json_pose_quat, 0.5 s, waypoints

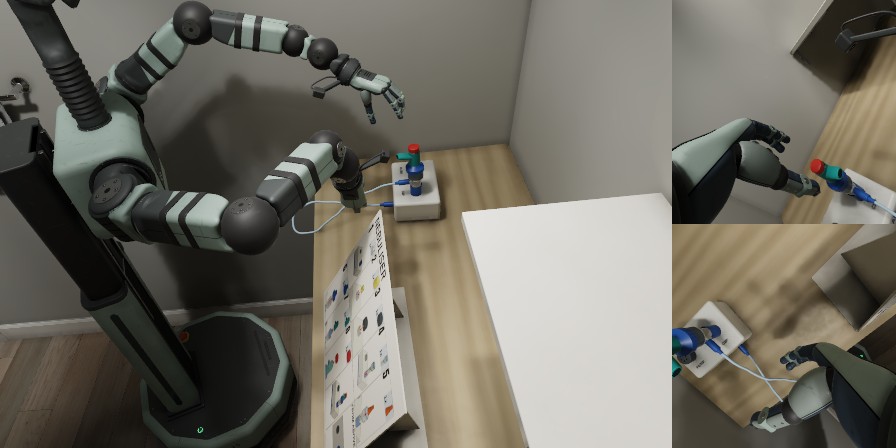R 551 -169 995, 40 82 -40, -15 -37 -91, 70, tips 12 -2 104, 20 80 105, 6 80 105, -8 34 55. L 662 -96 1108, 25 -26 -93, -65 67 -36, 56, tips 18 -2 106, 19 -74 108, 5 -68 105, -10 -60 102. Base. Camera 264 -1007 1755, 18 69 -70, 93 -36 -12
{"right": {"position": [0.551, -0.169, 0.995], "rotation": [0.531, -0.819, 0.176, -0.129], "gripper": 0.070, "thumb": [0.012, -0.002, 0.104], "index": [0.020, 0.080, 0.105], "middle": [0.006, 0.080, 0.105], "ring": [-0.008, 0.034, 0.055]}, "left": {"position": [0.662, -0.096, 1.108], "rotation": [0.066, -0.371, 0.911, -0.169], "gripper": 0.056, "thumb": [0.018, -0.002, 0.106], "index": [0.019, -0.074, 0.108], "middle": [0.005, -0.068, 0.105], "ring": [-0.010, -0.060, 0.102]}, "base": [0.000, 0.000, 0.000]}

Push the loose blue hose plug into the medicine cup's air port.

{"right": {"position": [0.566, -0.169, 0.990], "thumb": [0.012, -0.002, 0.105], "index": [0.020, 0.081, 0.105], "middle": [0.006, 0.081, 0.105], "ring": [-0.008, 0.034, 0.054]}, "left": {"gripper": 0.081, "thumb": [0.013, 0.011, 0.104], "index": [0.017, -0.089, 0.104], "middle": [0.003, -0.090, 0.105], "ring": [-0.011, -0.090, 0.102]}}
